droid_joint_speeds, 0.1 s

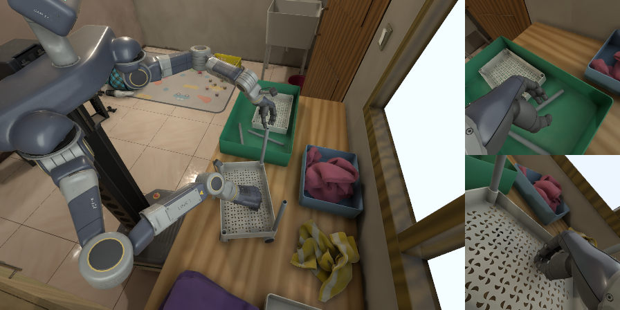R joints 43 80 -104 94 40 -47 58, 574 -127 59, 13 1 -99, 95 27 13, 0, tips 15 43 123, 24 51 125, 7 51 125, -10 41 63, -21 40 57. L joints 42 84 -85 81 55 -80 102, 622 234 144, 16 -34 -93, -58 -79 19, 28, tips 15 -25 124, 24 -68 126, 6 -68 125, -10 -40 66, -22 -39 60. Torso joints 574. Base. Camera 547 -509 788, -7 64 -76, 99 12 1

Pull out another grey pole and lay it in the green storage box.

[0.00, 0.00, 0.00, 0.00, 0.00, 0.00, 0.00, 1.00, 0.000, 0.000, 0.000, 0.000, 0.000, 0.000, 0.000, 0.000, 0.000, 0.000, 0.000, 0.000, 0.000, 0.000, 0.000, 0.41, -0.32, 0.12, 0.48, -0.19, 0.52, 0.10, 0.71, 0.000, 0.000, 0.000, 0.000, 0.000, 0.000, 0.000, 0.000, 0.000, 0.000, 0.000, 0.000, 0.000, 0.000, 0.000, 0.000, 0.000, 0.000, 0.00]
